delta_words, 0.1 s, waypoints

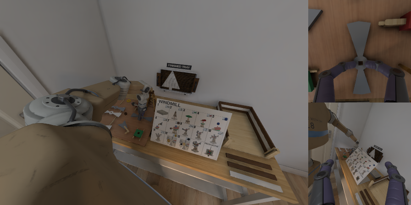R 445 265 -33, -63 7 77, 73 -30 62, 126, tips 0 -74 146, 0 74 147. L -107 658 565, -12 99 4, 31 0 95, 19, tips 0 20 130, 0 -16 130. Base. Head 48 41. Camera 671, 0 66 75, 100 0 0

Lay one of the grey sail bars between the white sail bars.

R left 1 tipaway 0 L up 38 close 15t500487493i500519489 B500500500 E496500
